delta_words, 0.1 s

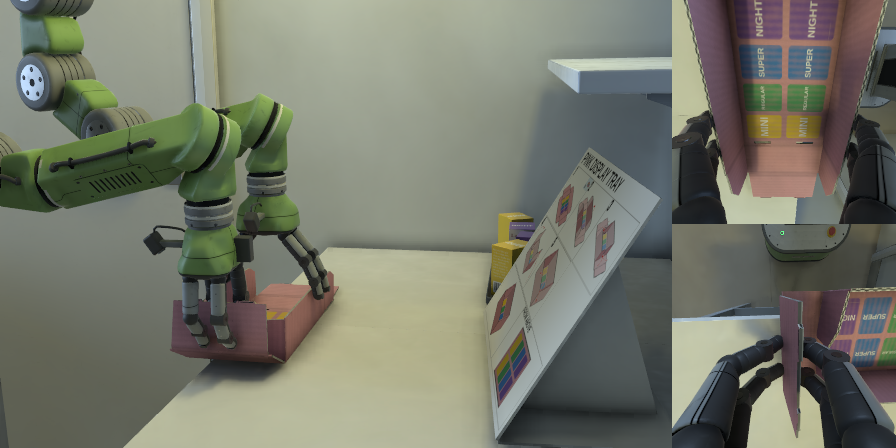R -159 348 945, 1 100 4, 23 -5 97, 0, tips 18 -6 146, 18 7 147, -18 8 146, -18 -6 146. L -109 348 1156, 0 100 0, -97 0 24, 126, tips 18 78 144, 18 -80 143, -18 -81 143, -18 80 143. Base. Camera 405, -1 21 98, 100 2 0

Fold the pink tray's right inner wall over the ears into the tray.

R right 4 up 15 away 16 tipnear 1t500511495i500482491m500486493r500517491 L near 1 close 1t500496502i500505502m500503501r500498501 B500500500
